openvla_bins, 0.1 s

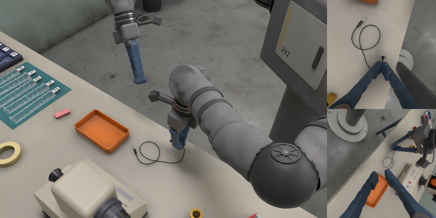R -73 -92 956, 22 95 21, 25 15 -95, 20. L 46 101 934, -7 66 75, 58 -58 57, 1. Camera 781, -1 -70 -71

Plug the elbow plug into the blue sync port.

128 128 128 128 128 128 40 128 128 128 128 128 128 0
